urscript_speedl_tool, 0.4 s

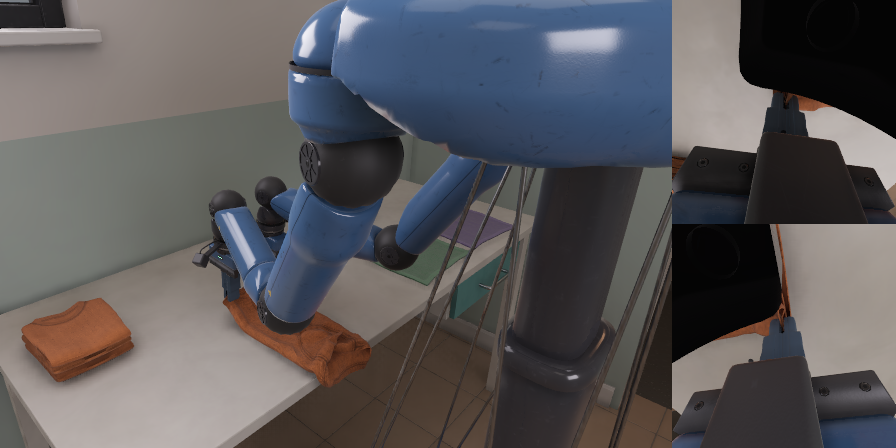R -153 614 1081, -4 100 4, -74 -6 68, 3. L -232 615 989, -4 100 4, 73 6 -68, 4. Base. Camera 1484, 1 40 92, 100 -2 0

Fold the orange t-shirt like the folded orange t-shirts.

speedl(in_tool([0.000, -0.003, -0.003, -0.01, 0.00, 0.00]), a=5) # right
rq_move(243) # right
speedl(in_tool([0.000, 0.003, -0.005, 0.01, 0.00, 0.00]), a=5) # left
rq_move(242) # left
set_base([0.000, 0.000, 0.000])
